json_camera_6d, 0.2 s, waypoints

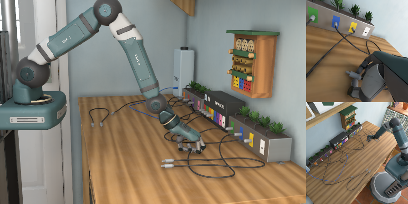R 142 191 1348, 10 88 47, 91 10 -39, 9, tips 18 30 106, 18 64 107, 6 43 75. Base. Camera 479, 2 -97 -22
{"arm": {"position": [0.142, 0.191, 1.348], "rotation": [0.391, -0.468, 0.792, 0.915, 0.105, -0.390], "gripper": 0.009, "thumb": [0.018, 0.030, 0.106], "index": [0.018, 0.064, 0.107], "middle": [0.006, 0.043, 0.075]}, "base": [0.000, 0.000, 0.000]}

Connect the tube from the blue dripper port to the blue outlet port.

{"arm": {"position": [0.142, 0.193, 1.348], "rotation": [0.393, -0.467, 0.792, 0.914, 0.103, -0.393], "gripper": 0.000, "thumb": [0.018, 0.035, 0.106], "index": [0.019, 0.056, 0.108], "middle": [0.005, 0.044, 0.074]}, "base": [0.001, 0.000, 0.000]}
